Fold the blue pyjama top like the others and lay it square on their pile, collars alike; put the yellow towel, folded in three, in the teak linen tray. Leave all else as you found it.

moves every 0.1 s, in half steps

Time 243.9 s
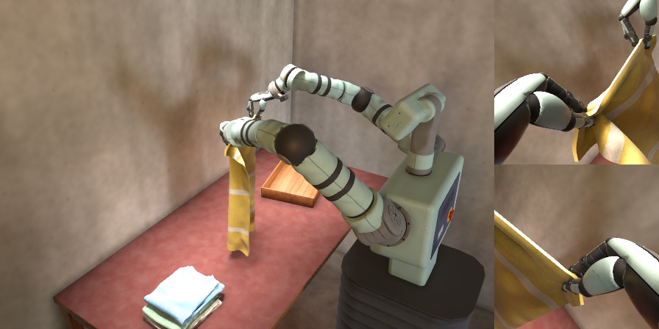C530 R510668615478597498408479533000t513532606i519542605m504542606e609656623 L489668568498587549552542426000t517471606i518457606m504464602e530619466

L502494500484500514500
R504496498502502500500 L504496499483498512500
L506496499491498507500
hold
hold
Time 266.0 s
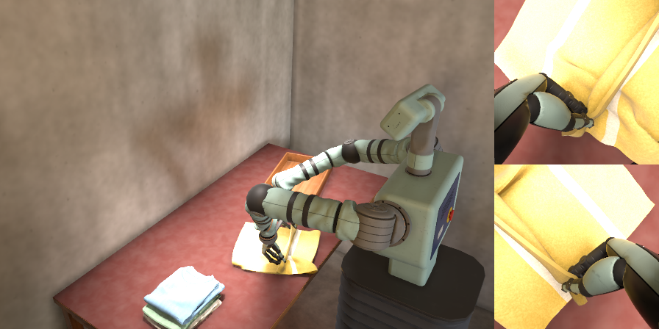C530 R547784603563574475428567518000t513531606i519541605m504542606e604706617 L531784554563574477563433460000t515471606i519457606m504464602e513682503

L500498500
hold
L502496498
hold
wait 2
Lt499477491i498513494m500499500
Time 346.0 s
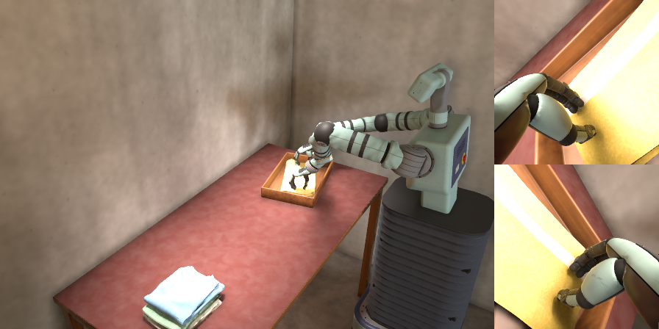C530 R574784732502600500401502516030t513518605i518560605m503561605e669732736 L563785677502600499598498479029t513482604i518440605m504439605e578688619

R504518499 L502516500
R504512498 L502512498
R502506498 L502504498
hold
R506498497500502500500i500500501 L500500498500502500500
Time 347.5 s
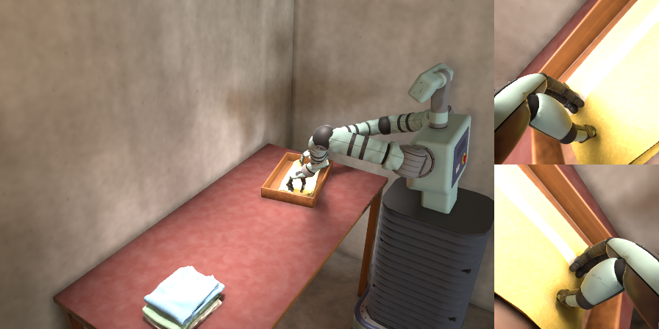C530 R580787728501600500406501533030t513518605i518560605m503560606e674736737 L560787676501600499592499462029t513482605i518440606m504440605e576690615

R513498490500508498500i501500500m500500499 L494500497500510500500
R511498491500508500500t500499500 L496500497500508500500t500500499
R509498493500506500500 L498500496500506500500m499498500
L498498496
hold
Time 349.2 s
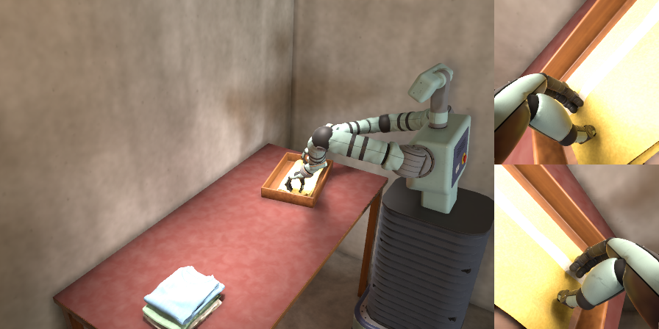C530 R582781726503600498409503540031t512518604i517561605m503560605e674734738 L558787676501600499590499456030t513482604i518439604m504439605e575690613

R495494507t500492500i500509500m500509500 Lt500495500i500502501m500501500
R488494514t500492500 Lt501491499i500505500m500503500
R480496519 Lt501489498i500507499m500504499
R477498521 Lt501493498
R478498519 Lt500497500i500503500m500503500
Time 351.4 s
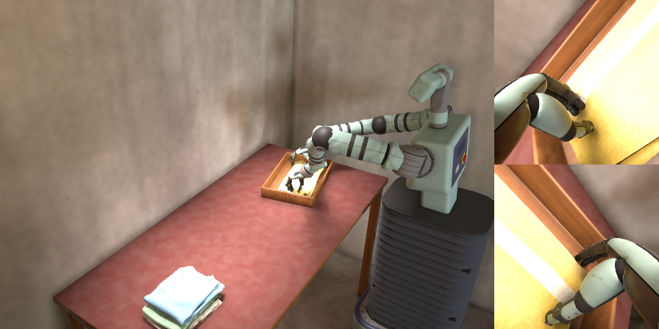C530 R571787735503600498409503540080t513492604i518583605m503585605e666733732 L558787676501600499590499456018t513476604i518445605m504444605e575690613

Rt500500499
Rt500502500m500498500
Rt500504500
Rt500505501
Rt500505501
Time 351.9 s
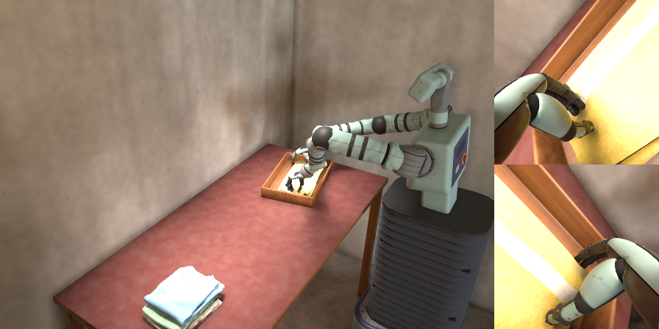C530 R571787735503600498409503540074t513494604i518581605m503581605e666733732 L558787676501600499590499456018t513476604i518445605m504444605e575690613

Rt500505501
hold
hold
R500492500t500503500
R500486500 Lt500502500i500499500m500499500
R500482500t500501500 Lt500505500i500495500m500496500
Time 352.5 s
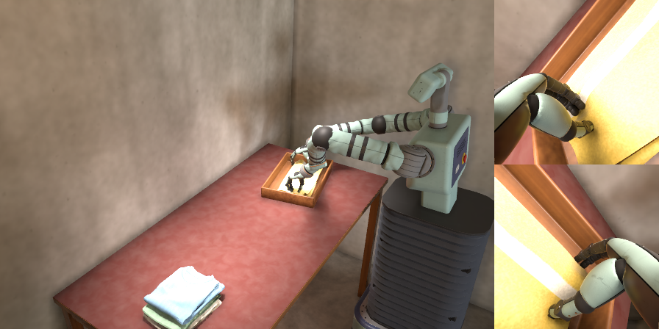C530 R571786735503600499408503540069t513499605i518581605m503581605e665732732 L558787676501600499590499456018t513476604i518445605m504444605e575690613

R500480500t500499500 Lt500509500i500493500m500493500
R500474500t500498500 L502490498i500492500m500493500
R500470500 L502480498t500508500i500493501m500493501
R502468500 L502472500t500504500i500495501m500495500
R502464500 L502466500t500501500i500499500m500498500
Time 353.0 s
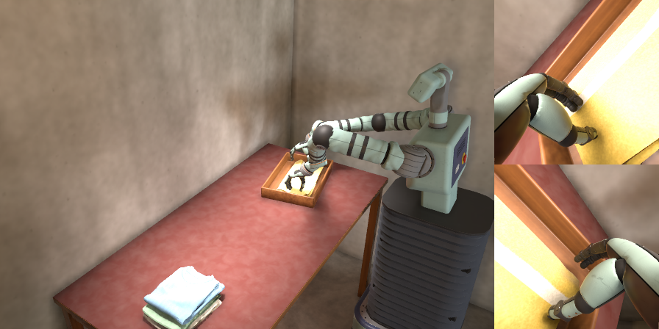C530 R570781735503600499409503540070t513498604i518581605m503581605e665730733 L558785676501600499590499456036t513485604i518436605m504437605e576687612

R508458499 L502458500
R514456498 L502452498i500501500m500501500
R524454501500500498500 L505448493500500498500
R533450502 L509446489
R541450503 L512442482
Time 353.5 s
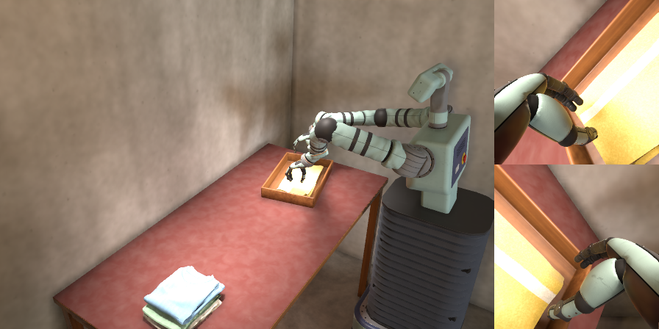C530 R574769736503600499409503540070t513498604i518581605m503581605e669725738 L559773675502600500590498456036t513485604i518436605m504436605e577678608

R547450502 L513440474498500498500
R549452502 L515442472498500496500e512454470
R547456502498500496500e530476526 L515446472
R541462503 L513454472498500498500
R534466502 L511460476498500496500
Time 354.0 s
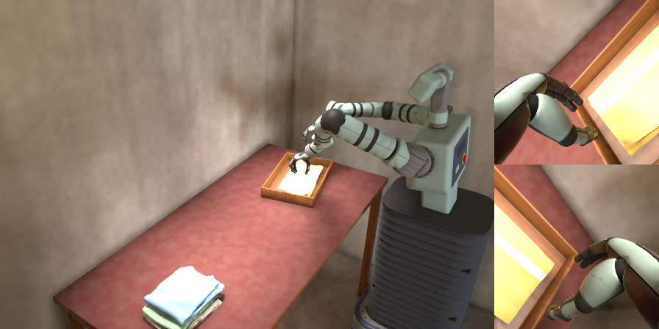C530 R587756737504600498409504540070t513498604i518581605m503581605e678720747 L563757668503600499590496456036t513485604i518436606m504436605e580666598

R522480501 L508476487
R508492499
hold
hold
hold
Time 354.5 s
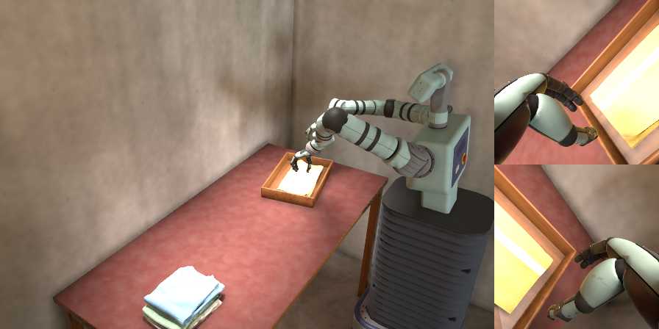C530 R589754737505600498409505540070t513498604i518581605m503581605e680719748 L563754666505600498590495456036t513485604i518436606m504436605e580664596

hold
R502490498 L502492498
R502476498e499482494 L502478498500500502500e497496492
R504460499e500466488 L502460498e496486488
R504446498502500502500e502456486 L503448496e501472490
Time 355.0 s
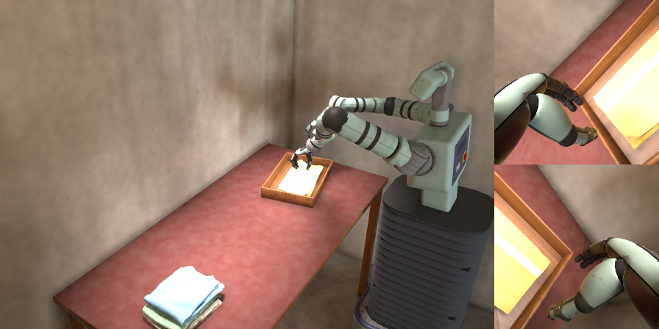C530 R589749737505600498409505540070t513498604i518581605m503581605e681714747 L563749666504600498590495456036t513485604i518436606m504436605e581662594

R503442496e500454486 L503444496e503470490
R504454498e498460486 L502452498e503474494
R502464500e498466486 L500462500e502476498
R500466500e498466486 L500466500e502476500
R500462500e498464486 L500464500e502474498
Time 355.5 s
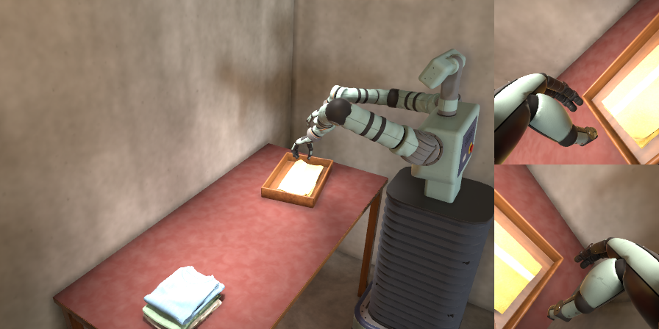C530 R590737737504600499409504540070t513498604i518581605m503581605e681703744 L563737666504600498590495456036t513485604i518436606m504436605e582653592

R502462498e498466486 L502462500e500476498
R502470500500500500500e498470484 L504470499e498480500
Re496486488 Le496494502
hold
hold
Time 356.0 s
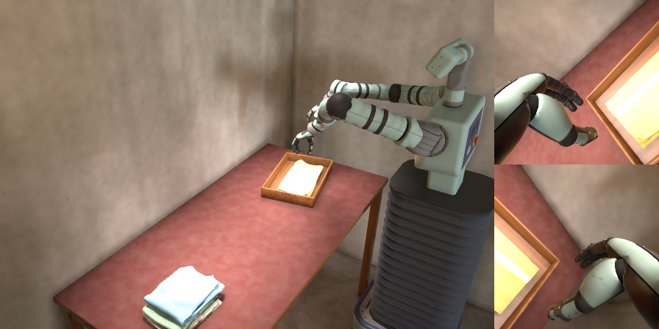C530 R590732737504600498409505540070t513498604i518581605m503581605e682697741 L564732666504600498590495456036t513485604i518436606m504436605e581649592

R500496500500500500500
hold
hold
B495500500
B485500500
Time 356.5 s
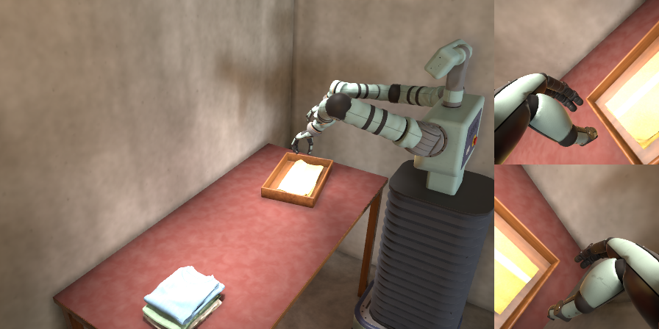C530 R589732737505600498409505540070t513498604i518581605m503581605e682697741 L564732666504600498590495456036t513485604i518436606m504436605e582649591

L505494495500500500500 B471500500
B459500500
B450500501
B443500501
B440500500
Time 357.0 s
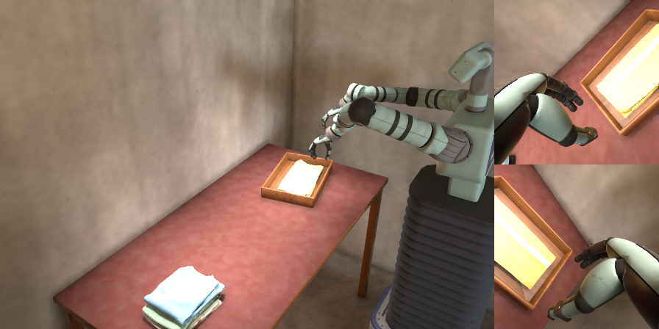C530 R609731722504600499408505540070t513498604i518581605m503581605e702697727 L583731651504600498590495456036t513485604i518436606m504436605e601649576

B442500500
B446500500
B453500500
B463500501
B476500501
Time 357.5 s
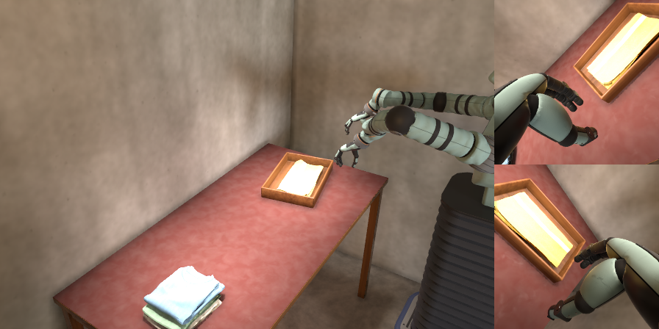C530 R630731707504600499408505540070t513498604i518581605m503581605e723697711 L604731636504600498590495456036t513485604i518436606m504436605e623650561

B489500500
hold
hold
hold
hold
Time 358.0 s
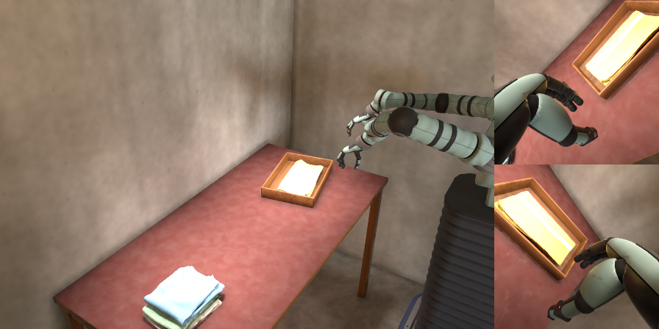C530 R632732705505600498409505540070t513498604i518581605m503581605e725697709 L606732634505600497590494456036t513485604i518436606m504436605e625650559

hold
R507492495500500500500
hold
hold
hold
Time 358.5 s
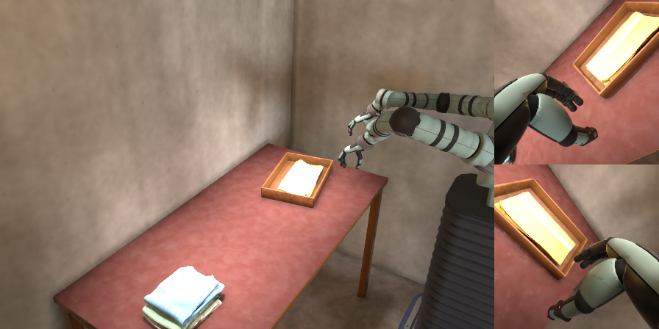C530 R633731704505600498409505540070t513498604i518581605m503581605e725697709 L607732633504600498590495456036t513485604i518436606m504436605e626649559

hold
hold
hold
hold
hold
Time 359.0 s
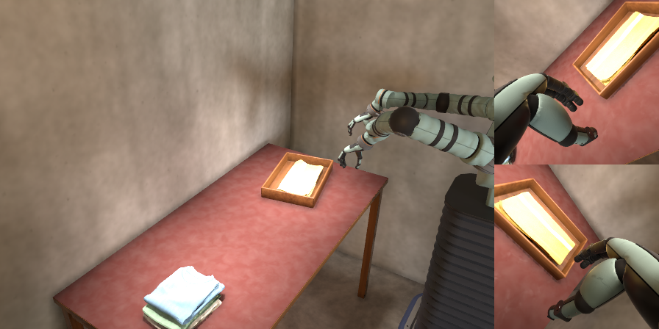C530 R633731704505600498409505540070t513498604i518581605m503581605e725697709 L607732633504600498590495456036t513485604i518436606m504436605e626649559

hold
hold
hold
hold
hold
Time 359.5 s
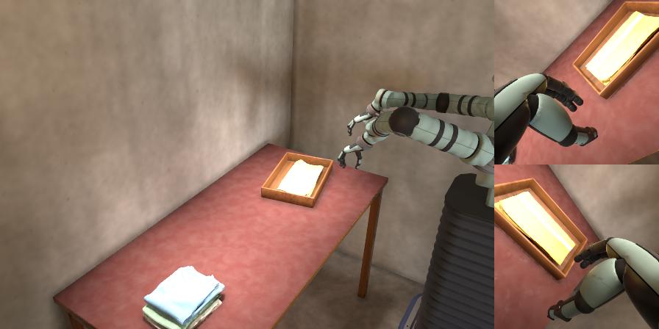C530 R633732704505600498409505540070t513498604i518581605m503581605e725697709 L607732634504600498590495456036t513485604i518436606m504436605e625649559

hold
hold
hold
hold
hold
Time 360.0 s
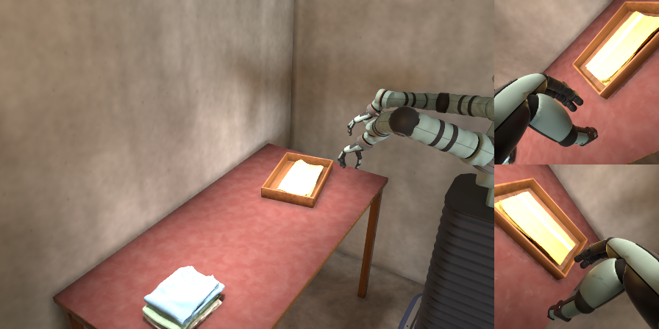C530 R633731704505600498409505540070t513498604i518581605m503581605e725697709 L607732634504600498590495456036t513485604i518436606m504436605e625649559

done
